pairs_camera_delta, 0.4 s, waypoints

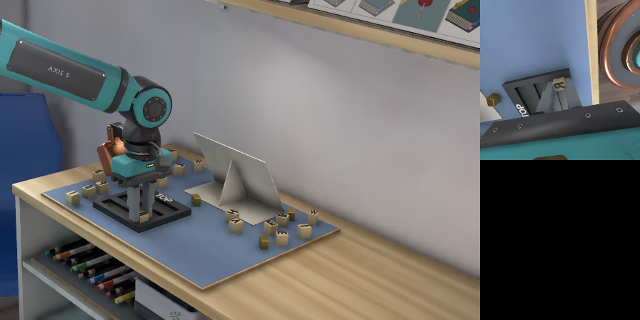R -192 102 1550, -7 93 36, -71 21 -68, 21. Camera 1490, 7 -93 -36

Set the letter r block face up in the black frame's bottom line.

position x=+0 y=+1 z=+0 rotation rx=-0.1 ry=+0.0 rz=+0.1 grip=+15
